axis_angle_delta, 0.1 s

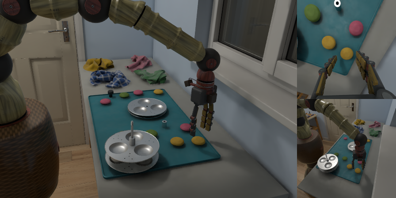R 699 -299 77, 1 1 -100, 98 21 1, 66. Base. Camera 94 -964 617, 44 79 -43, 88 -48 3

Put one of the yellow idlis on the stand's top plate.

position: 0.1 -0.1 -0.5
base: 0.0 0.0 0.0
